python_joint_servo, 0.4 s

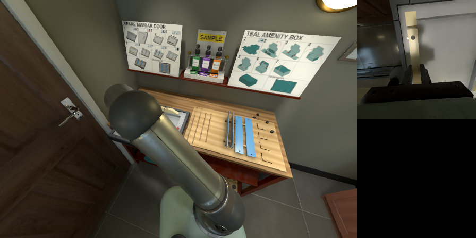R joints -62 37 -27 91 19 56 140, 450 382 126, 0 0 -100, 93 -37 0, 19. Torso joints 469. Base. Camera 10 145 697, 65 -4 -75, -6 -100 0
arm.servo_j([-1.074, 0.650, -0.465, 1.593, 0.334, 0.981, 2.449])
arm.gripper.move(0.019)
torso.move(0.469)
base.move(0.000, 0.000, 0.000)

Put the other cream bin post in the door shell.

arm.servo_j([-1.102, 0.645, -0.461, 1.628, 0.335, 0.952, 2.470])
arm.gripper.move(0.000)
